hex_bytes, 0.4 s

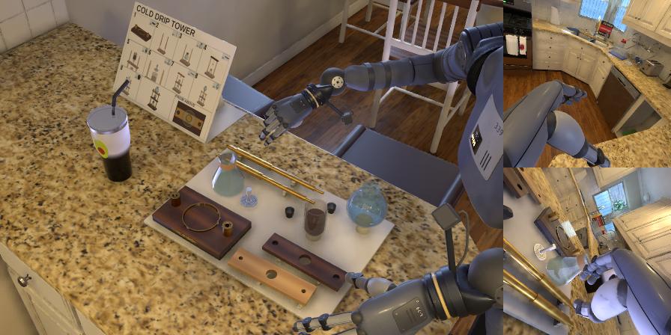R 49 983 1155, -60 80 4, -55 -38 -75, 31, tips 15 24 124, 24 69 125, 6 70 125, -10 40 67, -22 39 60. L 105 672 438, -63 59 51, 66 5 75, 96, tips 15 12 123, 21 -106 124, 4 -106 125, -13 -107 122, -28 -104 102. Base. Camera 1110, 0 69 73, 100 0 0

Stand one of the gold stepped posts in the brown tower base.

8DC7519F0800800800C228008587F17FC7E07FD8007D87F07FF8037EC8017FC7EA800800800800800800000800800800800800800800800800800800800800800800800800800
